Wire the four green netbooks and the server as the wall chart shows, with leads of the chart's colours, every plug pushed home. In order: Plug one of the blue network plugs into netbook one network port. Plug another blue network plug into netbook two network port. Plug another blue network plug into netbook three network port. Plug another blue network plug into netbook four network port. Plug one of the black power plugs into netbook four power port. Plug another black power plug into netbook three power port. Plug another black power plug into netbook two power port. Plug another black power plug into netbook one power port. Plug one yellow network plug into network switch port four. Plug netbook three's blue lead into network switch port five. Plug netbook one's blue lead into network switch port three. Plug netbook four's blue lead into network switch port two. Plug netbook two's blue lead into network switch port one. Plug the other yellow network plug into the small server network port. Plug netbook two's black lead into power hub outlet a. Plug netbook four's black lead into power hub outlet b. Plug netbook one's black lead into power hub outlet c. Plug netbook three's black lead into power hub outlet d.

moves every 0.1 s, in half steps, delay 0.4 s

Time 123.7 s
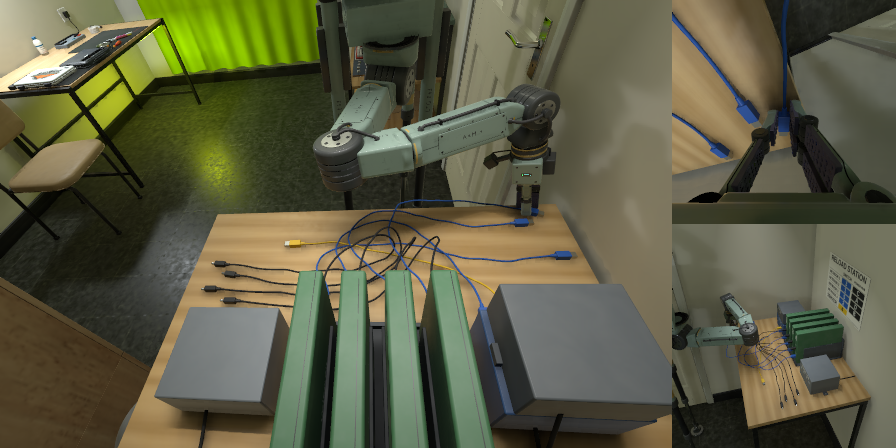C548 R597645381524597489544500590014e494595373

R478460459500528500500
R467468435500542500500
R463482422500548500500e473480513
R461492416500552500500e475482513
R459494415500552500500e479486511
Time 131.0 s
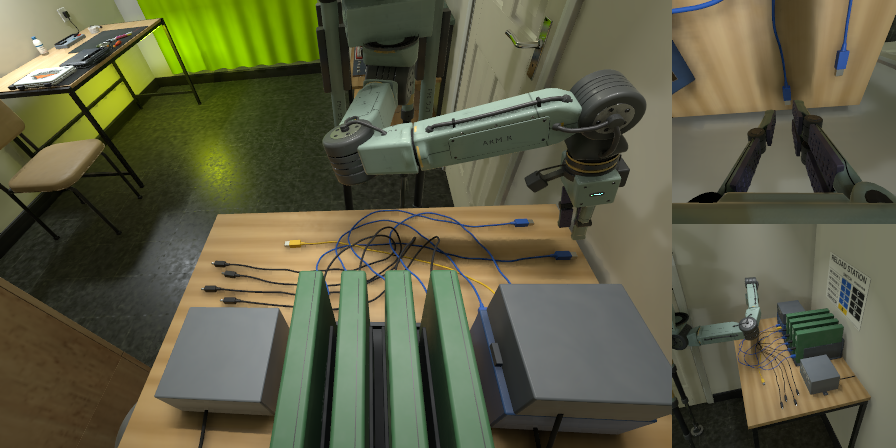C548 R599623347525597497514500599021e500590371

R500516500500498500500
R501536502499496498500
R501556502499494498500e492526501
R501566502500492500500
R500566500500494500500
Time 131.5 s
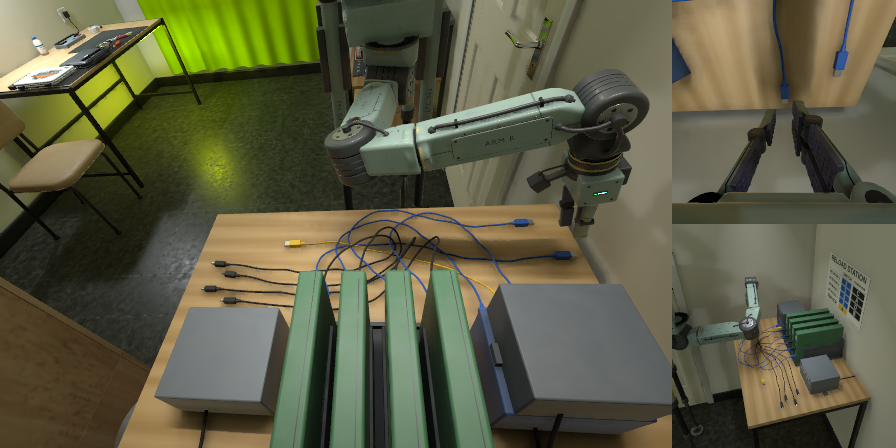C548 R600623347526597498510500600021e501590371

R501558502
R500542500500498500500
R500530500
R500518500
R500510500
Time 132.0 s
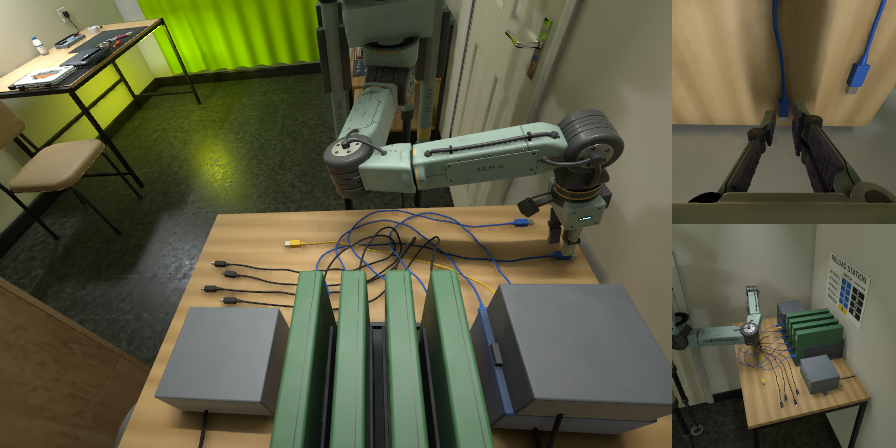C548 R600639347526596499505500600021e499598371

hold
hold
hold
R500502500500500500479
hold
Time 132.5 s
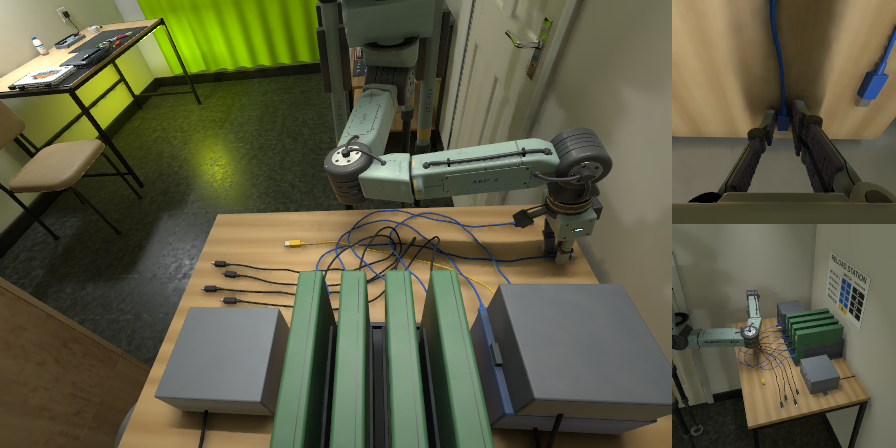C548 R600645348526597499504500600021e499602371

hold
hold
hold
hold
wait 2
R497492499
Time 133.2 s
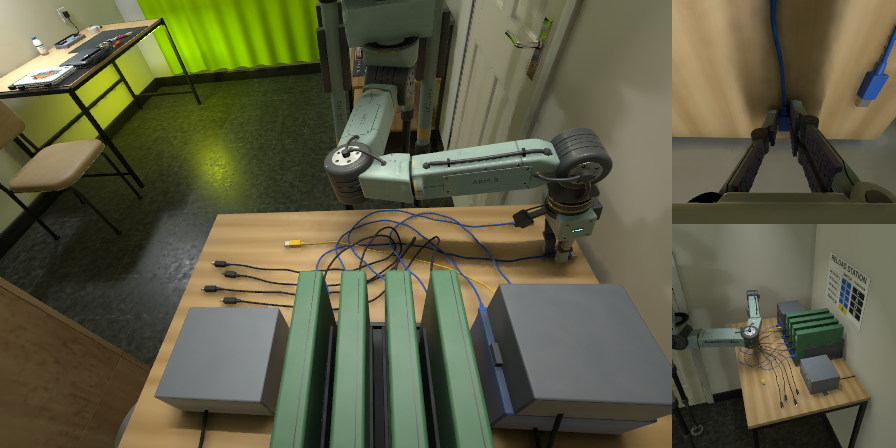C548 R600645348526597499504500600014e499603371

R497476499
R494464496500512500500e492472501
R487462487500528500500
R478470480500542500500
R478484478500548500500
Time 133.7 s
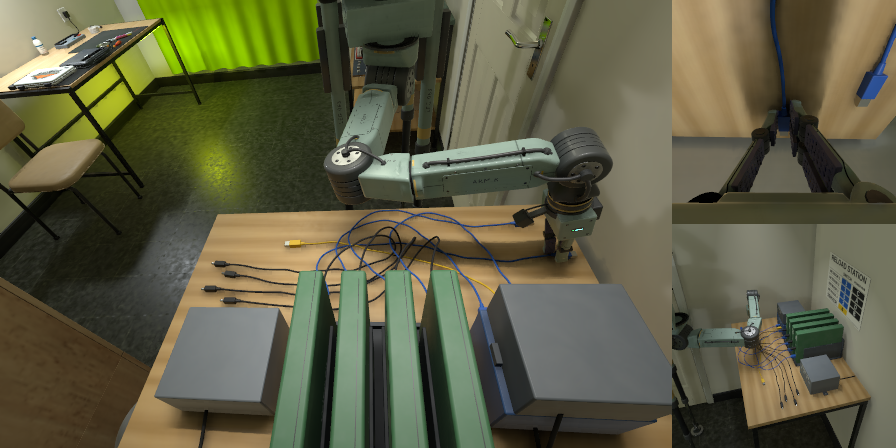C548 R600644347526597499504500600014e499602371

R477492476500552500500
R477496476500552500500e485480507
R475496475500554500500e487480504
R475496477500554500500e491484503
R477494476498554501500e492486503
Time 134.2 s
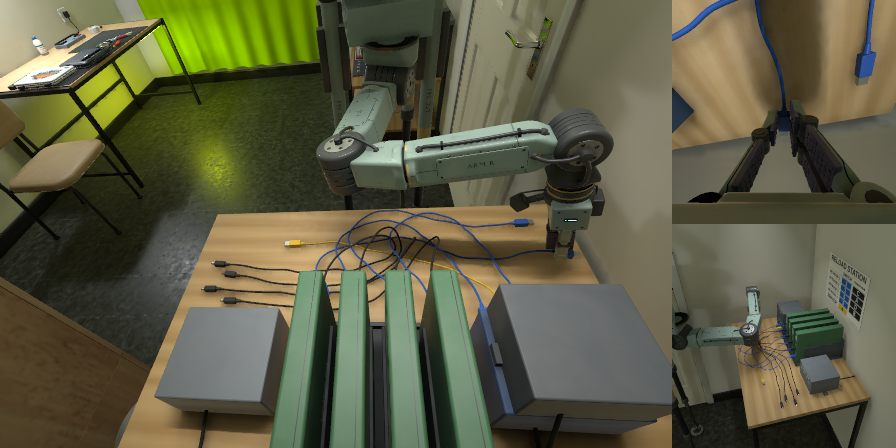C548 R596636343525597491535500594014e496597372

R475502477498552501500e499486503
R475500475500552500500
R475498475500554500500
R475498477500552500500
R475500477500552500500
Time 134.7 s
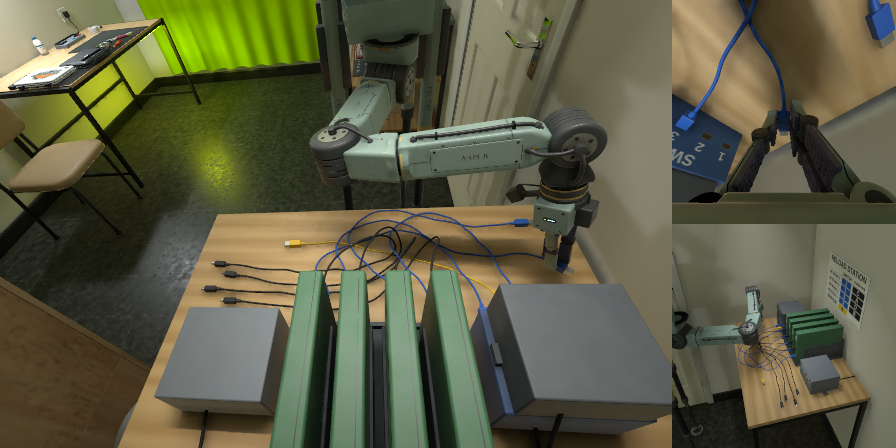C548 R590636337518596480574500567014e493592373

R475500477500552500500e506484500
R477502476501550502500
R478502474501542502500
R484502472500532500500
R489502474498520501500
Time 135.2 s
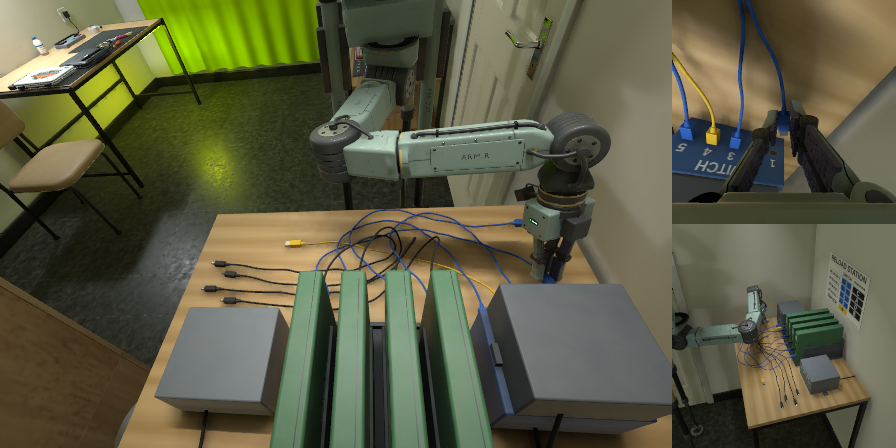C548 R583635331507596474597500524014e493590373

R494502477498510501500
R498502482
R499502485
R499502492
hold
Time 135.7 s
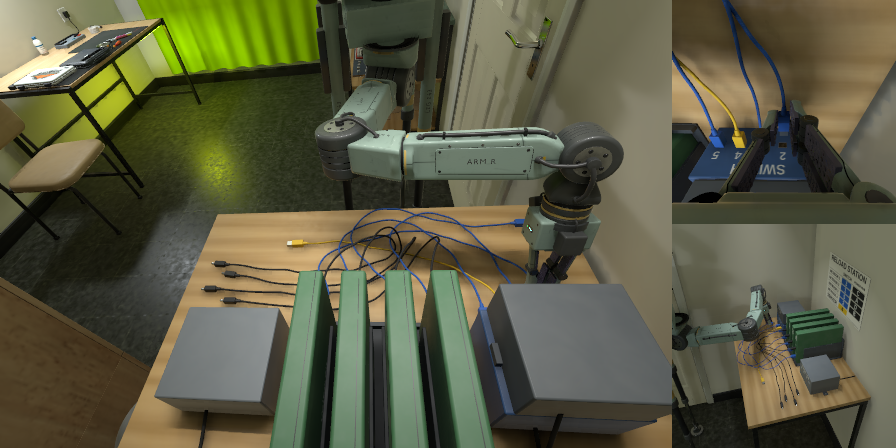C548 R578636324498596474600500495014e496588373

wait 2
R501500497
R502498493
R501498489
R500498487
R500500487
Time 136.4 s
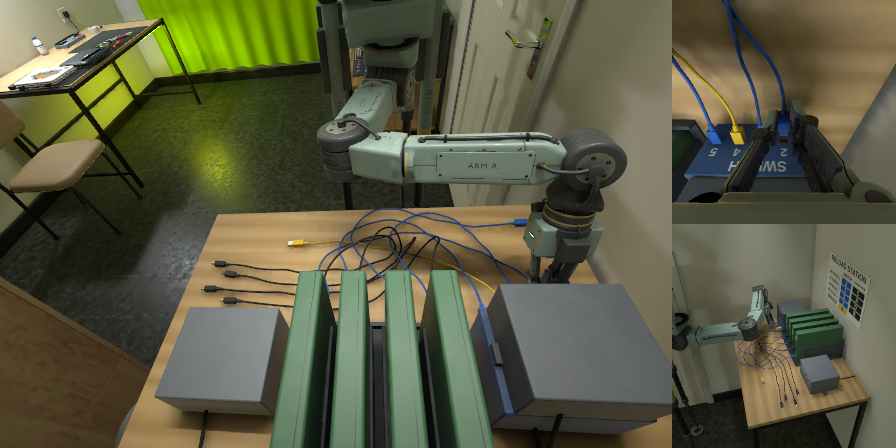C548 R578636321498596473600500494014e497589372

R501500489
R499500490
R499500490e502494499
R498500488e502494499
R501500489e504496499
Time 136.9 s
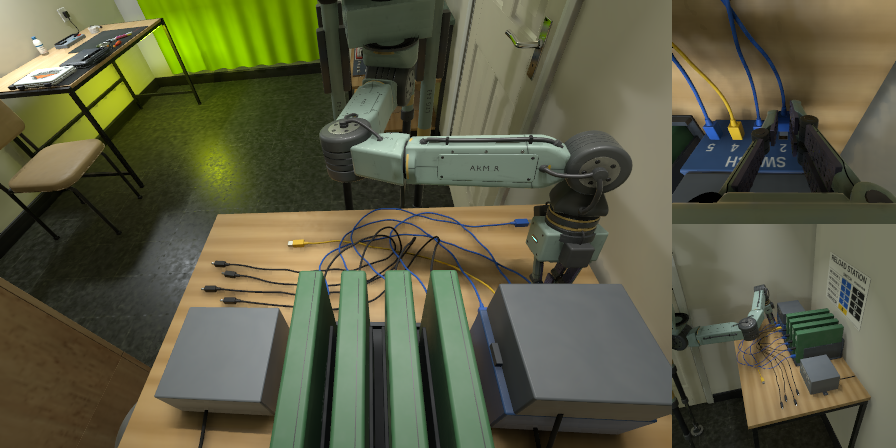C548 R578636319498596473600500494014e498589372

R500500487
R500500487
R500500487
R499500485
R501500483
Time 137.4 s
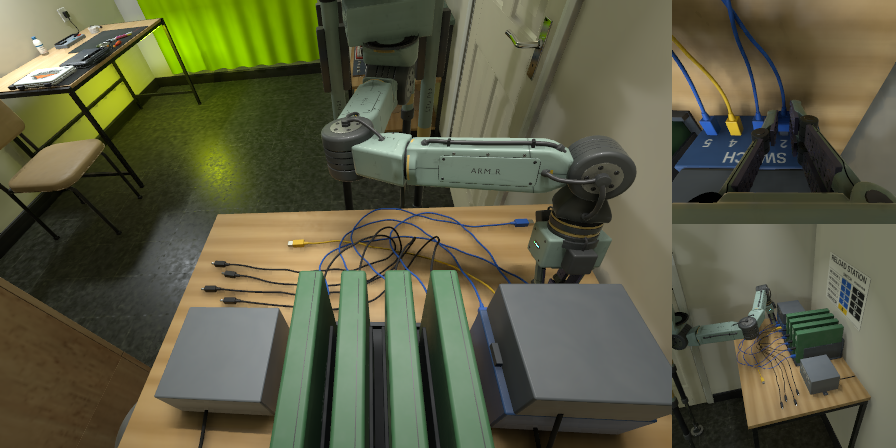C548 R578636316498596474600500494014e499588372

R501500485
R501500489
hold
hold
R501502496
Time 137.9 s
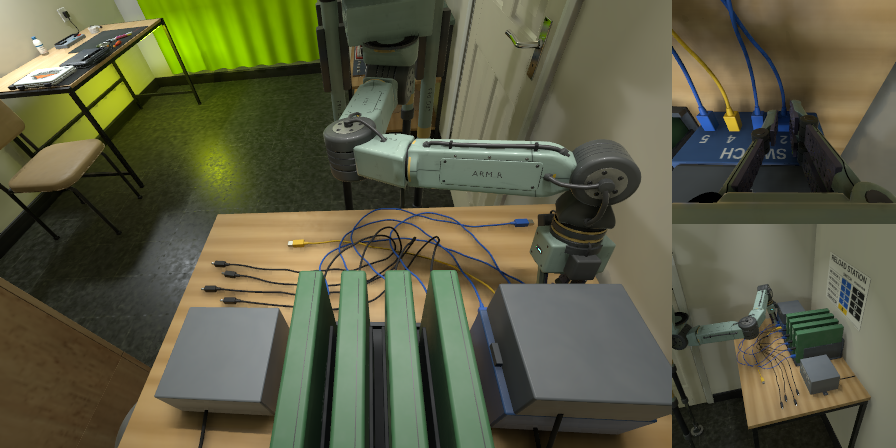C548 R578636314498597474600501494014e500588371

R501502502
R501500504
R501500502
R501500502
hold
R501500502502500499510
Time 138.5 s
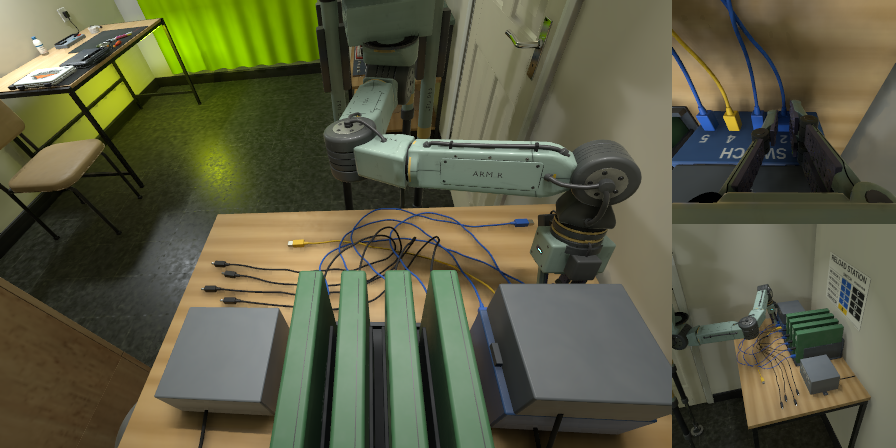C548 R578636314498596474600501494014e499589371

R501500502502500499507
hold
hold
R500498500
R499484504
R502466512500496500500
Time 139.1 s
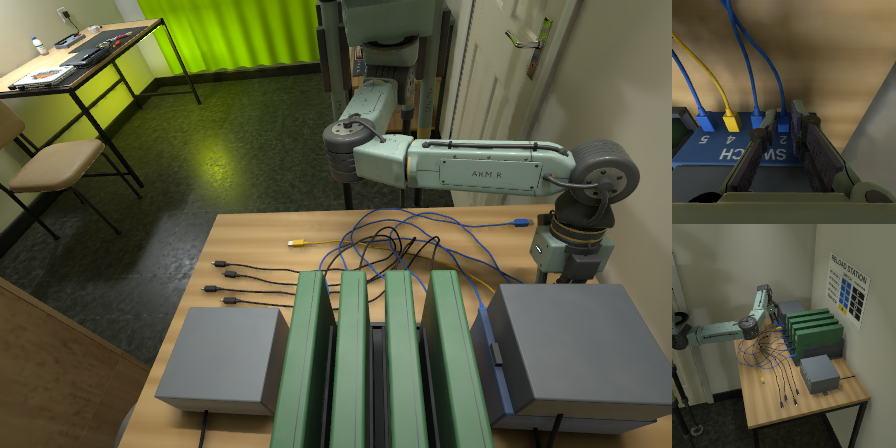C548 R578636314498596474600500494021e499589371

R504450537500482500500e484472510
R508444561500466500500
R510456573500454500500
R512472572500448500500
R512490568500444500500e470506510
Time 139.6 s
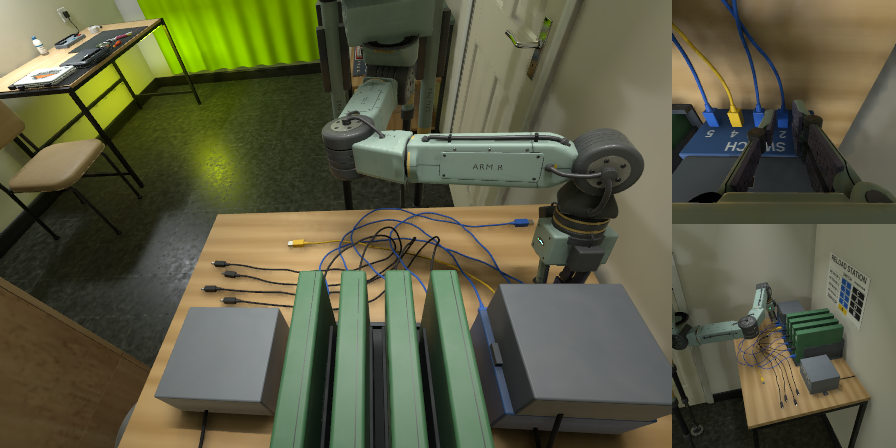C548 R578632316499597474600500497021e499587372

R513496563502444499500e473508509
R513500563503446501500
R512502561503446501500
R512502561502444499500
R510500560502444499500
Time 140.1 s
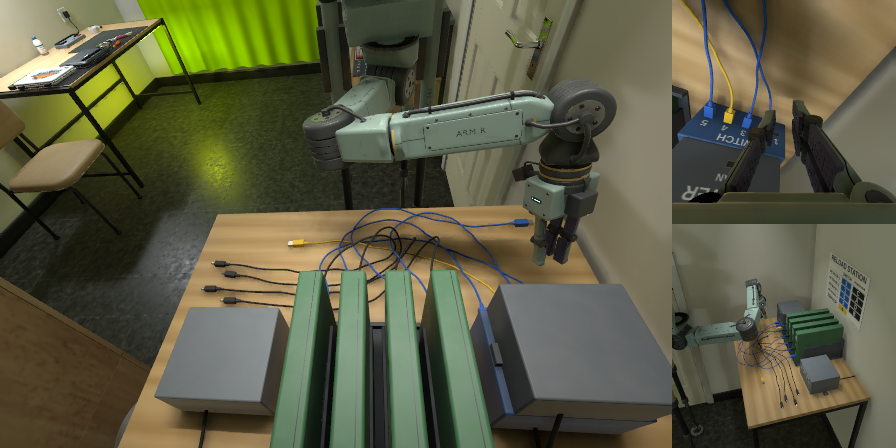C548 R581623334510596475592500539021e491585375

R510500560500446500500e489516504
R512500561500446500500e492512503
R512500561502446499500e500512500
R512500561502446499500
R510502556500450500500
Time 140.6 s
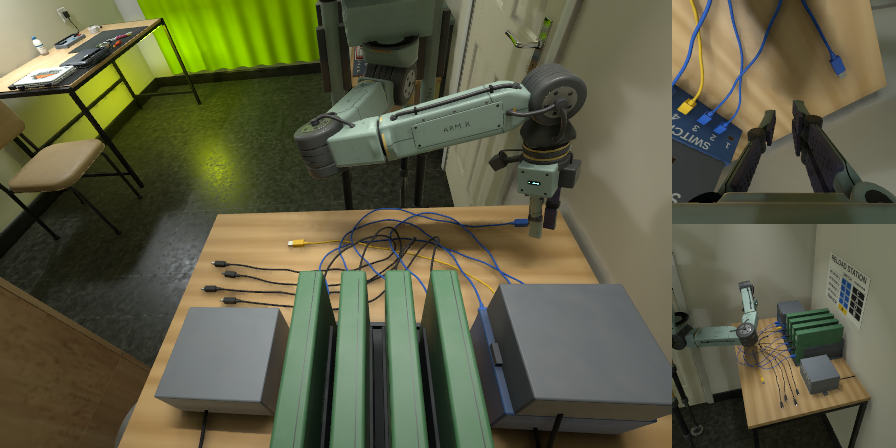C548 R584623350521596484562500579021e487589376

R508500548500456500500
R506500538503466501500
R505500526503478501500
R503500516500486500500
R501500510500492500500
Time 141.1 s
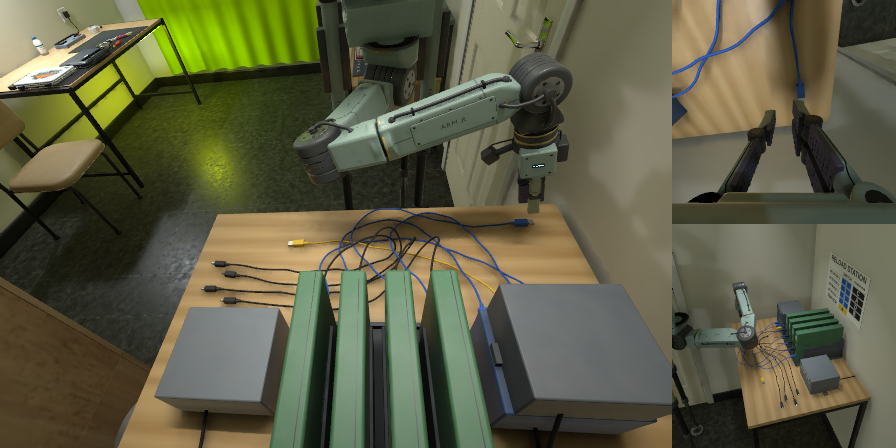C548 R587624366526596494519501598021e486593376

hold
hold
hold
R501516502
R501536502
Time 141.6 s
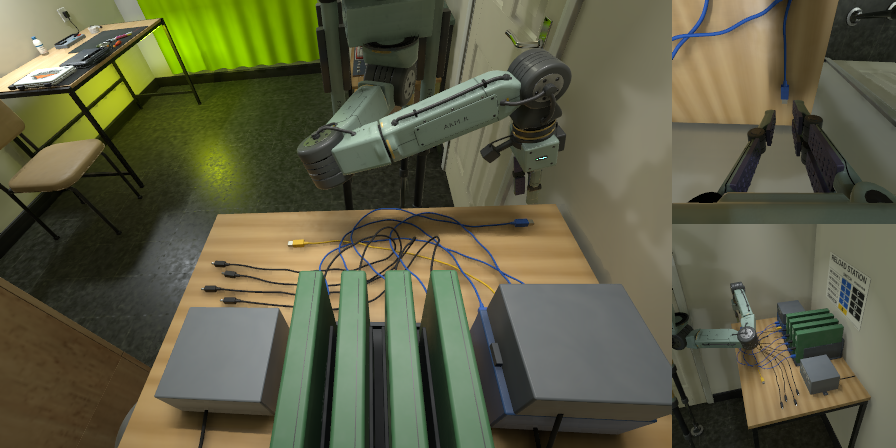C548 R588623371526597499503500600021e487595376

R501556502e489524504
R501566502
R501566502
R501558502
R498542501
R498528501
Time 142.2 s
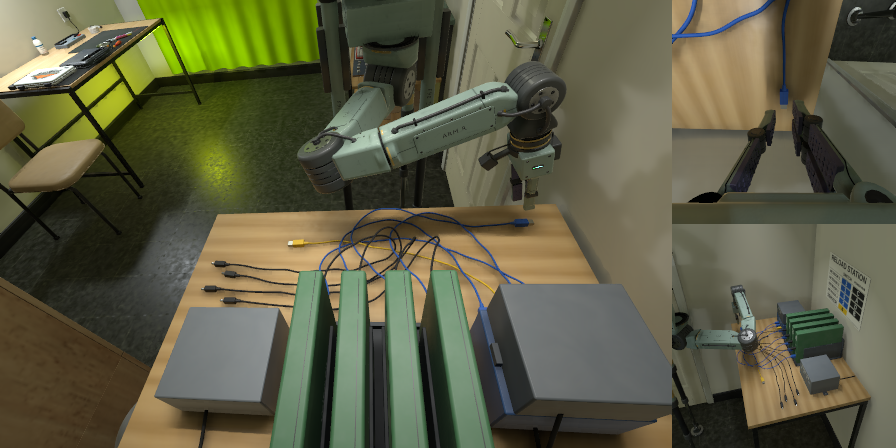C548 R588630371526597499503500600021e486599376

R500516500
R500510500
hold
R500502500
hold
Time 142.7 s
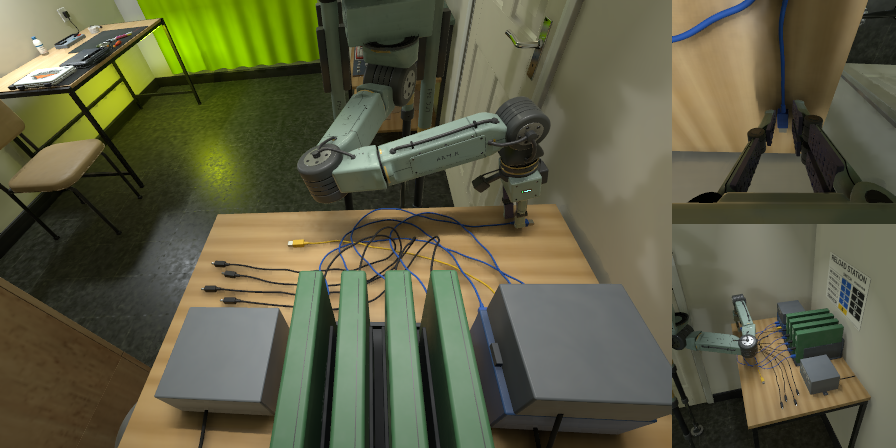C548 R588643372526597499503500600021e485606377

hold
R500502500500500500479
hold
hold
hold
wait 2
